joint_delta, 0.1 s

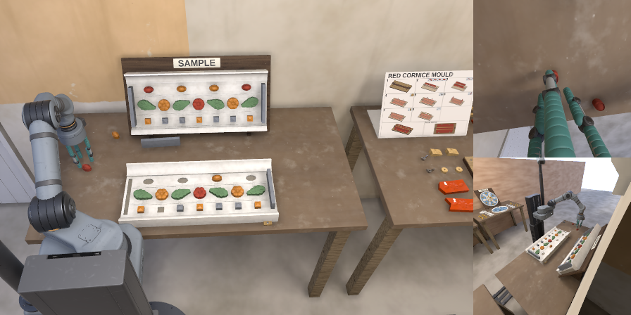R joints -59 50 53 80 -15 55 49, 583 199 61, 0 0 -100, -82 -58 0, 46. Torso joints 819. Base. Camera -503 -326 1314, 64 -7 -76, -9 -100 2

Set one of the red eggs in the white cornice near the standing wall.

R487516510490500500497500 T502 B500500500
